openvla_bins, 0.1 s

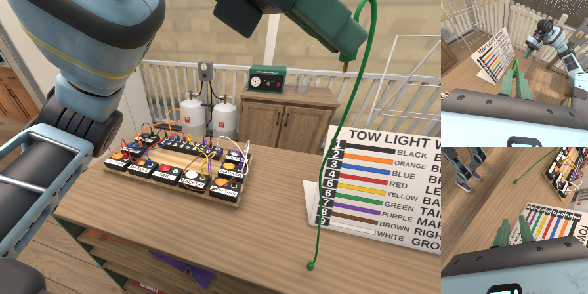R 426 135 240, -52 50 69, -43 -85 30, 21. L 113 -102 163, 87 38 32, 4 59 -81, 11. Base. Head 17 35. Camera 1361, 0 -81 -58

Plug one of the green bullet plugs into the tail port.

128 128 128 128 128 128 49 129 129 128 128 129 129 0 128 128 128 128 128
